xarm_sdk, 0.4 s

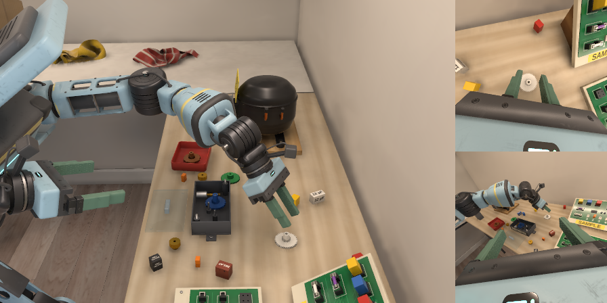R 444 -110 280, 66 69 -29, 73 -69 3, 110. L 768 88 74, 55 -22 -80, -37 -93 0, 35. Base. Camera 761 -724 742, -13 84 -53, 99 15 -1
right.set_servo_cartesian([443.6, -109.8, 279.8, 174.8, -73.0, 51.6])
right.set_gripper_position(850)
left.set_servo_cartesian([767.6, 88.5, 74.1, 179.8, -36.6, -21.5])
left.set_gripper_position(274)
base.move(0.0, 0.0, 0.0)

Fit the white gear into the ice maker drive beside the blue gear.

right.set_servo_cartesian([443.6, -109.9, 279.8, 174.8, -73.0, 51.6])
left.set_servo_cartesian([766.7, 88.7, 48.8, 179.8, -36.5, -21.5])
left.set_gripper_position(212)
base.move(0.1, 0.2, 0.0)
